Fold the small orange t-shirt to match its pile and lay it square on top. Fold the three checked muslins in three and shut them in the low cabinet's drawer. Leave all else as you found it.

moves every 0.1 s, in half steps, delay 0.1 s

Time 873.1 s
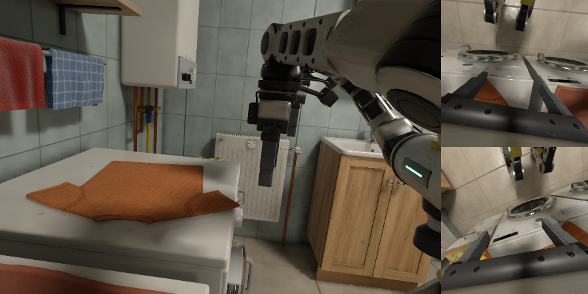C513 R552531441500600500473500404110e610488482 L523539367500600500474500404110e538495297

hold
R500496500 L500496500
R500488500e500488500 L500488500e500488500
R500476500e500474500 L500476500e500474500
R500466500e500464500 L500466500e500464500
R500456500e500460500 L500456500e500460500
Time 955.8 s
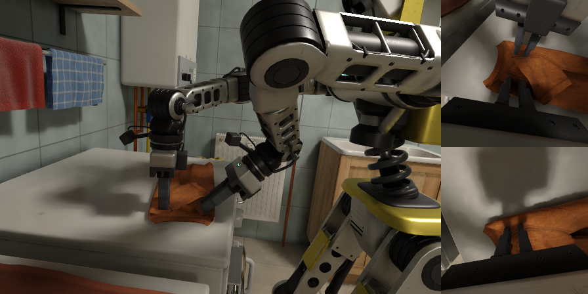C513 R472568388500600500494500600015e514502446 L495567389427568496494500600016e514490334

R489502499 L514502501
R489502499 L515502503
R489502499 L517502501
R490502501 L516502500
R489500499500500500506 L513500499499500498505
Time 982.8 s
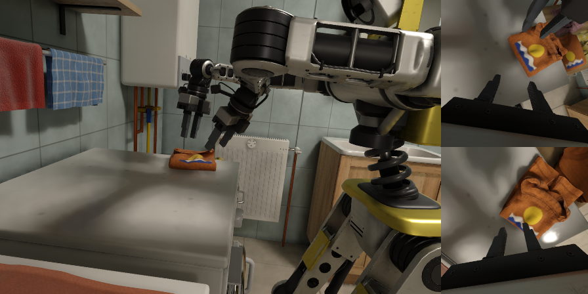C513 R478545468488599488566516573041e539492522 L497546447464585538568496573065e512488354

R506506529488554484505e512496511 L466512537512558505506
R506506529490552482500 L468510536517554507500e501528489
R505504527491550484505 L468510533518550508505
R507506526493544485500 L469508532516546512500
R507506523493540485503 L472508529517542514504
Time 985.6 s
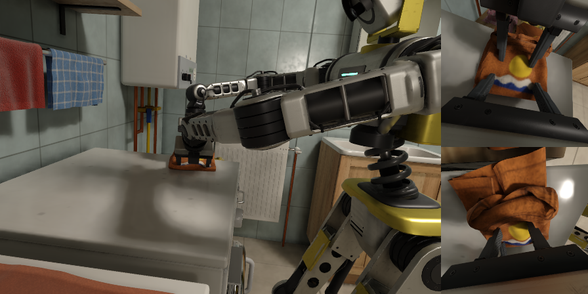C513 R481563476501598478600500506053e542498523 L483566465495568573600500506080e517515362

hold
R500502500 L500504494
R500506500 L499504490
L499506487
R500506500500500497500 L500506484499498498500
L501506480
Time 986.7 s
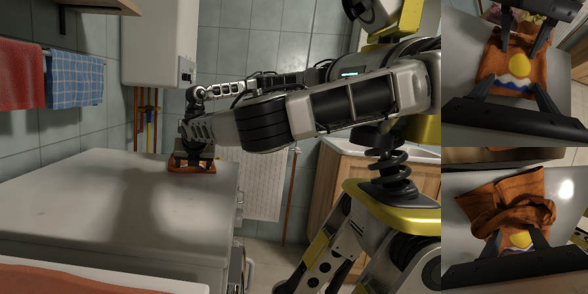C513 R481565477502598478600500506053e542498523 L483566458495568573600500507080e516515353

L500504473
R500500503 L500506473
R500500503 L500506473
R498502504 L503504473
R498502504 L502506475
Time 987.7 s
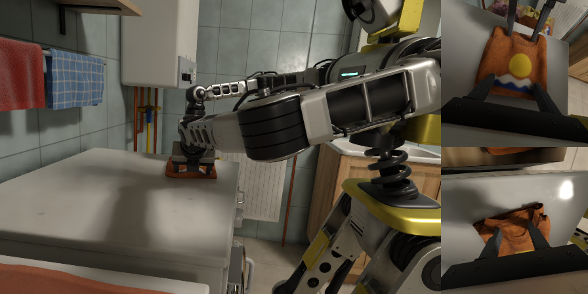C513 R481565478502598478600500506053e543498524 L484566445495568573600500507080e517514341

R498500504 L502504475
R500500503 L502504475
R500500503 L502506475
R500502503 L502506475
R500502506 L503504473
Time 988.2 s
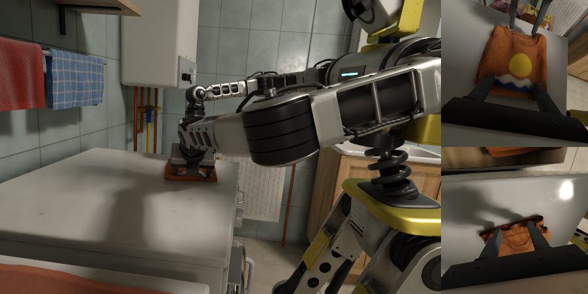C513 R481565479502598478600500506053e543498524 L484566439495568573600500507080e518514335

L502504475
L501506483
hold
hold
R499486498503500500506 L501492492
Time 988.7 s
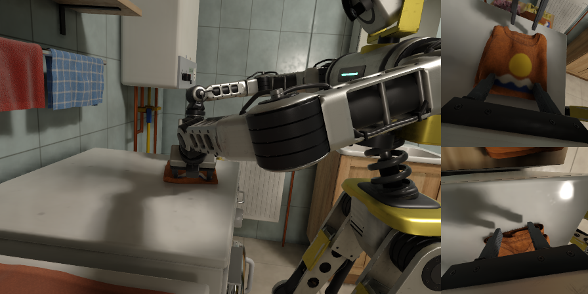C513 R481565480502598478600500506053e543498524 L484566436495568573600500507080e519514332

R500474497506500500511 L502478487
R500468494506500500500 L501470486
R500468497506500500505 L501468489
R500468497506500500500 L501468489
R501470492506500500504 L503466485500500500490
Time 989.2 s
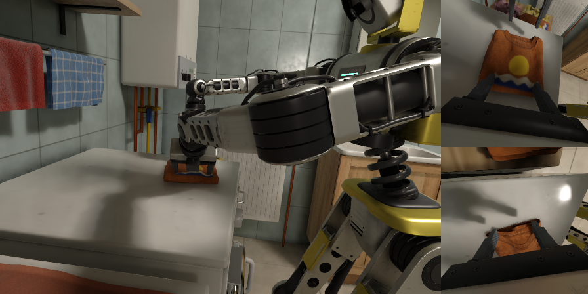C513 R481558479501599483600500506069e543495524 L485560433495569573600500507080e519510328

R502482475507500499500 L508462467497494500500
R503492458508500501500 L514460446493488498490
R505498451508500501500 L516458436493486498500e518454439
R505498451508500501505 L516458436493484498490e523454441
R505498451508500501500 L517458437493484498500e525456446
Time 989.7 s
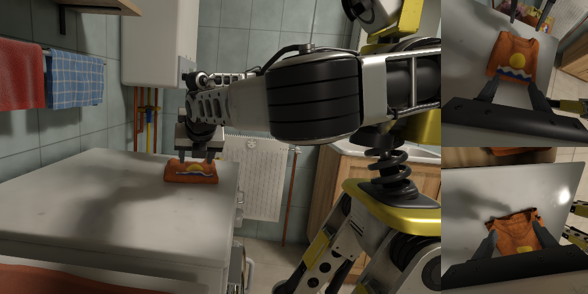C513 R482554469501600491600500506078e537494520 L488548418488572568598500518050e523500315

R504498449508500501503 L517458437495486497490
R504498449506500500500 L516458436495486497500
R504498449506500500504 L516456436494484500490
R505498451508500501500e470488468 L517458437494484500500
R505500448508500501500e470490462 L515462442493486498500
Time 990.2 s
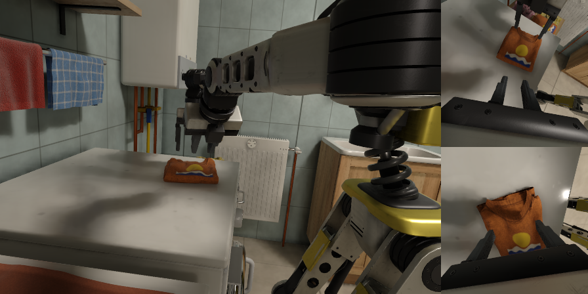C513 R483554456500600497600500506085e529493511 L492537403480575563595500531030e533491301

R502518448 L508476464496492498500
R503538452 L504492489
R503542470
R499530490
R500526500
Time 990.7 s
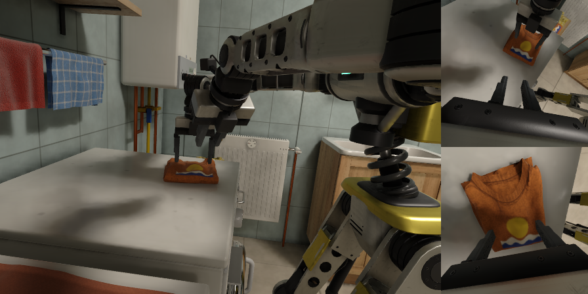C513 R484560445500600500600500506085e524496504 L494533396478577560593500536030e536488298

R500526500
R500526500
R500522500
R500514500500500500497
R500506500500500500509
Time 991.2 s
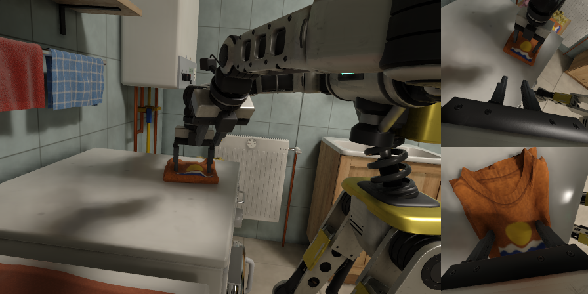C513 R484567445500600500600500506082e524499504 L494533396478577560594500535030e536488298

hold
hold
hold
hold
R508502503500488500500
R515502505500476500500
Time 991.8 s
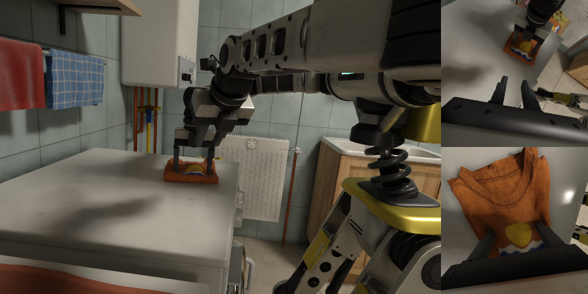C513 R484567446500600500600500509084e524499504 L494533396478577560594500535030e536488298

R518502506502474499500
R518502506502474499500
R518502506500474500500
R519502507499474498500
R519502507500472497500
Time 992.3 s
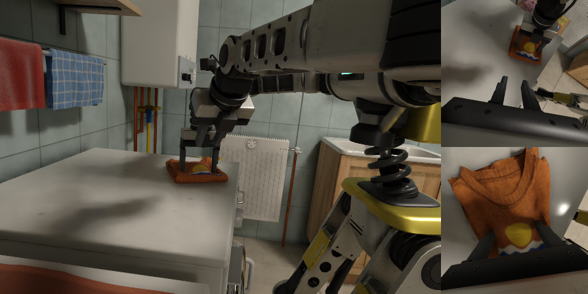C513 R489567447500600500594500533084e526499508 L494533396478577560594500535030e536488298

R518502506502472499500
R517502504500474500500
R518502506500474500500
R518502506500474500500
R518500506500474500500
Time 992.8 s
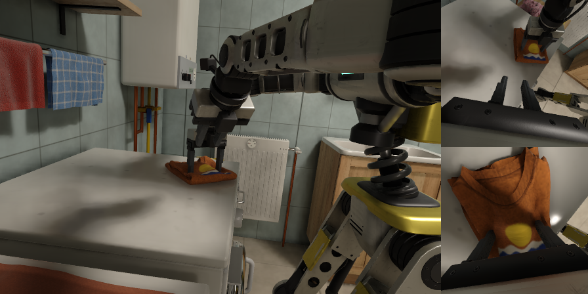C513 R494567449499600500582501558084e529498510 L494533396478577560594500535030e536488298

R518500506502474499500
R517502507502474499500
R518502506499472498500
R518502506499474498500
R518502508502476499500
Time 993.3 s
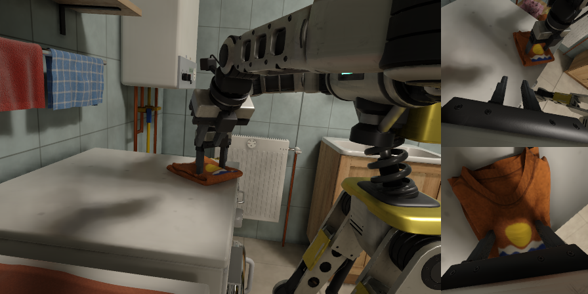C513 R498567450500600500567500575084e531498513 L494533396478577560594500535030e536488298

R516502512502478499500
R517502514500480500500
R517502517500482500500
R519502515500482500500
R516502515502480499500
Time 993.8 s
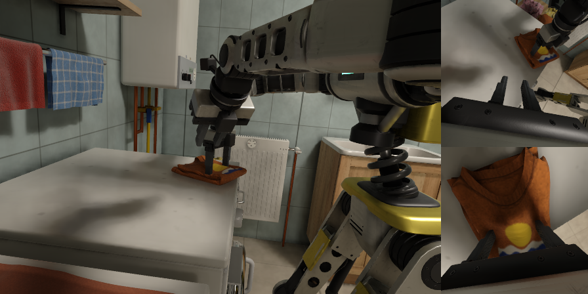C513 R503567454500600500551500586084e535497517 L494533396478577560594500535030e536488298

R516502515502480499500e512488514
R517500517500482500500e515490514
R519500515500480500500
R517502514502480499500
R517502514502480499500
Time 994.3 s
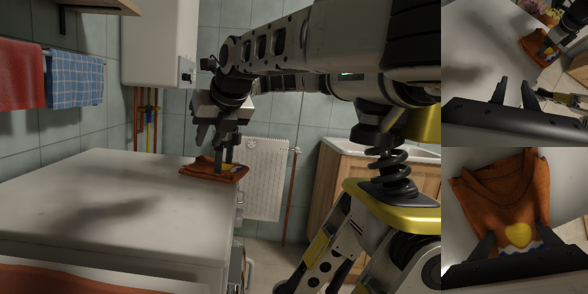C513 R508567458500600500532500595084e539496521 L494533396478577560594500535030e536488298

R516502515500482500500
R516502515500482500500
R519502515502480499500
R519502515502480499500
R515502514500482500500
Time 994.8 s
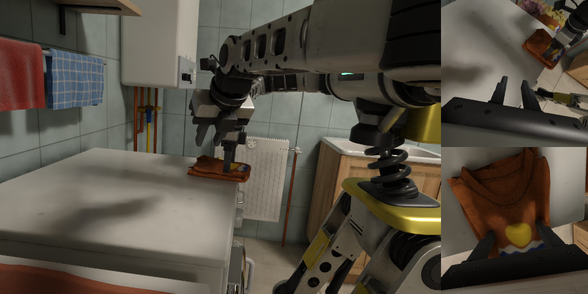C513 R512567462500600500516500599084e544495525 L494533396478577560594500535030e536488298

R509502508500488500500
hold
hold
hold
R500478500500500500495
R500456500500500500490
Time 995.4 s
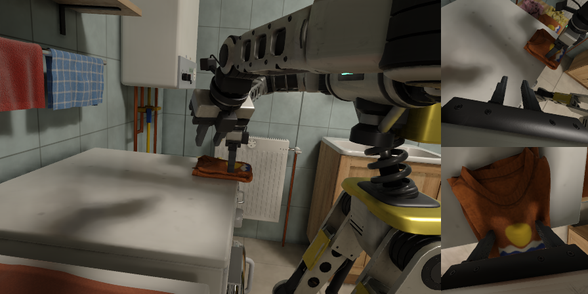C513 R514567463500600500511500599084e545495526 L494533396478577560594500535030e536488298

R500446500
R498446501502502499495
R498446501
R499450498500500500500
R500470500
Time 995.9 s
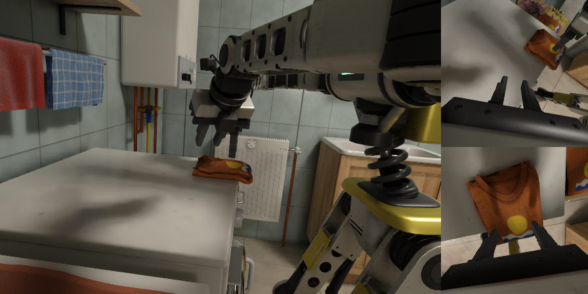C513 R514552463500600500511500599069e546490527 L494533396478577560594500535030e536488298

R500490500
hold
hold
R497500500 L497500500
R494500500 L494500500 B498500500
R492500499e495494497 L492500499 B496500500
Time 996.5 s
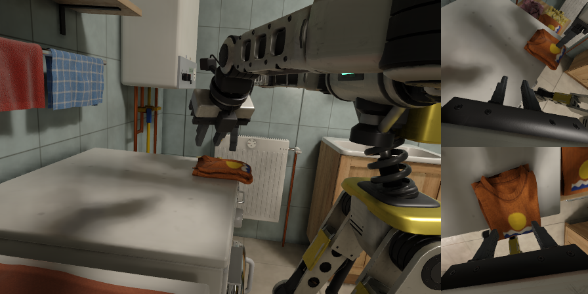C513 R513549463500600500511500599069e547489527 L493533396478577560594500535030e536488298

R490500501e495494497 L490498501 B494500500
R484500500e492498497 L484500500 B492500500
R482502500e490500495 L482502500 B490500500
R479500500 L479500500 B489500500
R476500500 L476498500 B488500500
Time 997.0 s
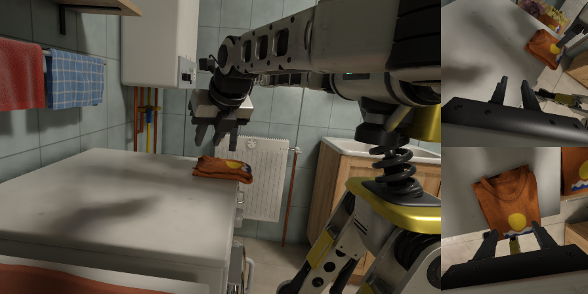C513 R514550463500600500511500599069e549488525 L494533396478577560594500535030e539488299

R473500500 L473500500 B486500500
R470500499 L470500499 B485500500
R470500499 L470500499 B484500500
R469500501 L469500501 B484500500
R469500501 L469500501 B484500500
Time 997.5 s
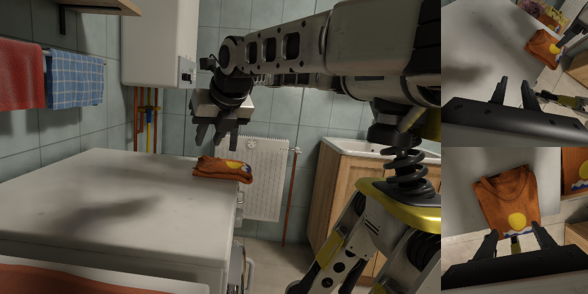C513 R514550463500600500511500599069e553489523 L494533396478577560594499535030e544489302

R470500499 L469500501 B485500500
R470500499 L470500499 B485500500
R470500499 L470500499 B485500500
R473500500 L473500500 B486500500
R476500500 L476500500 B487500500
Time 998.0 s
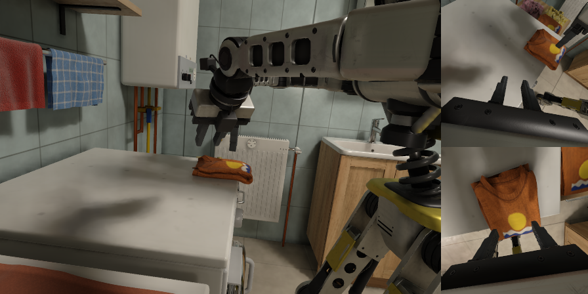C513 R514550463500600500511500599069e558489520 L494533397478577560594500535030e549490306

R477500501 L477500498 B489500500
R482500500 L482500500 B491500500
R483500499 L484500500 B492500500
R487500501 L487500501 B494500500
R493498501 L492500499 B496500500
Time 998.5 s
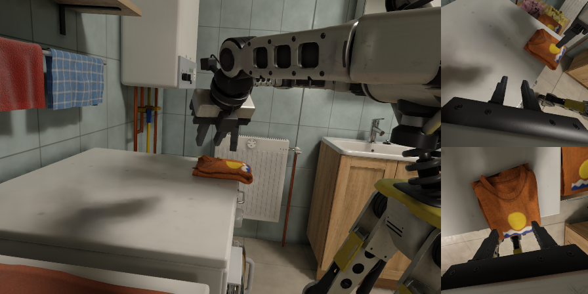C513 R514550463500600500511500599069e561489518 L494533396478577560594500535030e553491308

hold
R496500498 L496500498
R495500497 L497500497 B500500498
B499500496
R499500496500498500500 L499500496500498500500 B499500495
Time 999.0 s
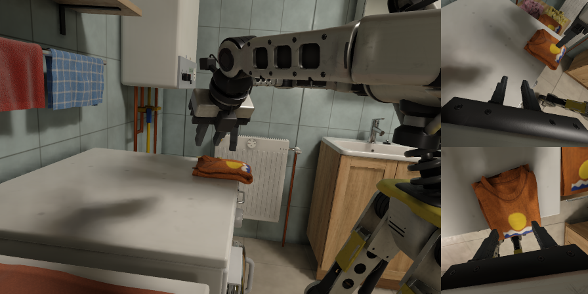C513 R513549463500600500512500599069e561489517 L494533397478577560594500535030e553491309

R498500494 L501500492 B500500494
R495502491500498500500 L501500489500498500500 B500500492
R495502491500498500500 L501500489500496500500 B500500489
R495500488500496500500 L502500487 B500500488
R493498485500496500500 L501500483500496500500 B500500487
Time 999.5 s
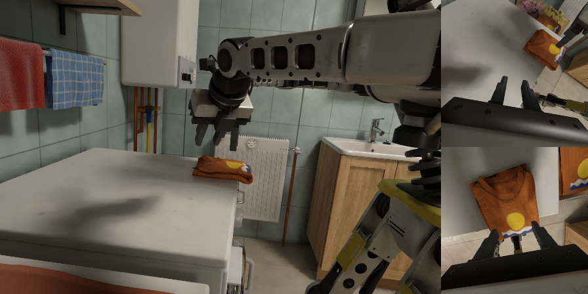C513 R515550464500600500513500599069e563489518 L494533398478577560594500534030e551491309

R490500482500496500500e485492486 L500500479500496500500e505500490 B500500485
R490500479500496500500 L502500475500496500500e511498485 B500500484
R489500478500494500500 L503500473500494500500e514494480 B500500483
R487498476500494500500 L502500472500492500500e517494480 B500500482
R488500474500492500500 L502500469500494500500 B500500480
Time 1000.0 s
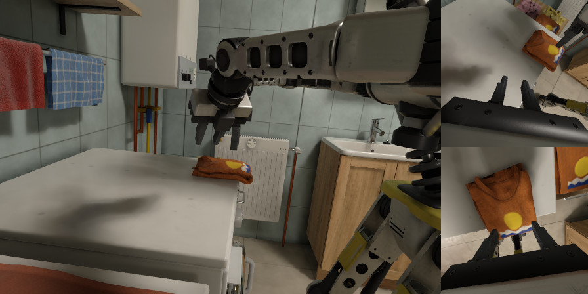C513 R515550466500600500514500599069e565488517 L493533400479577561594500533030e548490309

R486500472500492500500 L504498468500494500500 B500500479
R485502471500492500500 L504500465500492500500 B500500478
R484500469500492500500 L503500463500492500500 B500500478
R484500466498492501500 L501502462499492498500 B500500477
R483500465498492501500 L501502459499492498500 B500500477
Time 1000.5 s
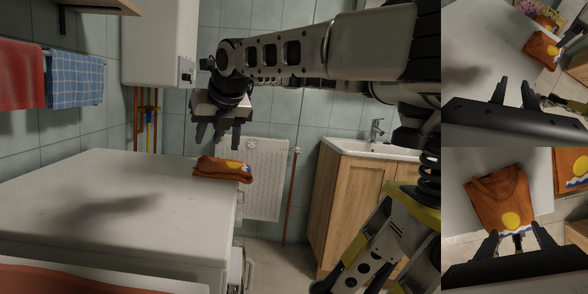C513 R516549467500600500514500599069e568488516 L493533401480577561595500532030e545490308

R481500466500492500500 L503500458500490500500 B500500476
R481500463500490500500 L503500458500490500500 B500500476
R481500463500490500500 L503500458500490500500 B500500475
R481500463500490500500 L504500456500492500500 B500500475
R481500463500490500500 L503500455500492500500 B500500476
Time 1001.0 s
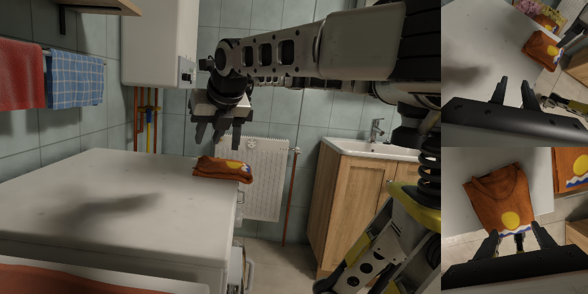C513 R516550467500600500515500599069e571489513 L493533402480577561595500532030e543490308

R481500463501490502500 L503500455500490500500 B500500476
R481500463501492502500 L503500455500490500500 B500500476
R481500463500492500500 L503500458500490500500 B500500477
R481500463500490500500 L503500458500490500500 B500500478
R481500463500490500500 L503500458500490500500 B500500478
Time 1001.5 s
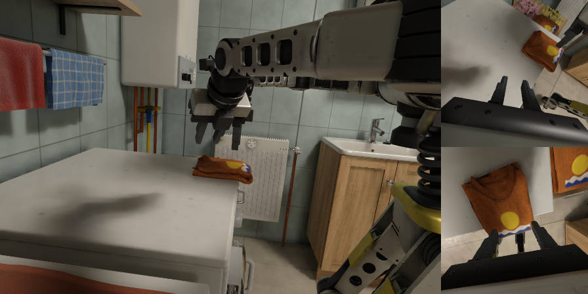C513 R516550467500600501515499599069e574489509 L493533401479577561595500532030e543490306

R481500466498490501500 L504500459500492500500 B500500478
R482500468498492501500 L503500460499492498500 B500500479
R484500469500492500500 L501500462499492498500 B500500481
R485500468500492500500 L501500462500492500500 B500500482
R484500469500492500500 L503502463500492500500 B500500483
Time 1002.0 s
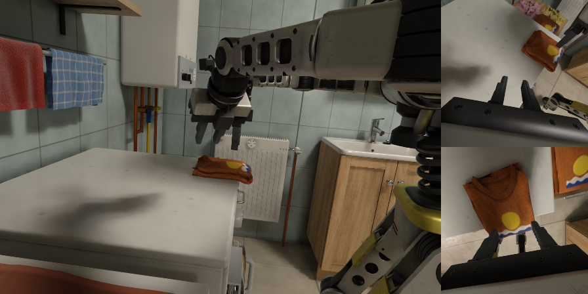C513 R515550466500600500515500599069e576490506 L493533401480577560595500533030e543490306

R486500472500492500500 L504500468500492500500 B500500484
R488500474500494500500 L502500469500494500500 B500500486
R487500476500494500500 L502500472500494500500 B500500488
R489500478500494500500 L502500475500494500500 B500500489
R490500479500496500500 L502500477500496500500 B500500490
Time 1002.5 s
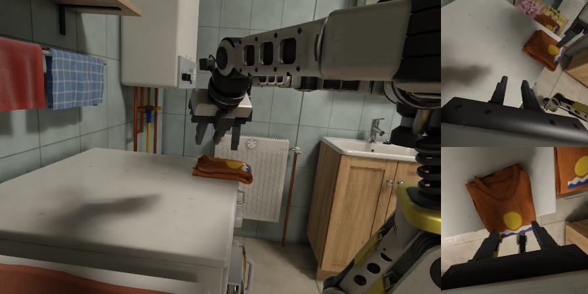C513 R515550465500600500513500599069e577490502 L493533399479577560594500534030e544490305

R490500482500496500500 L501500480500496500500 B500500492
R493500485500496500500 L500500482500496500500 B500500494
R494500487501496502500 L503500485500496500500 B500500495
R494500490 L502500487 B500500497
R496500493500498500500 L501500492
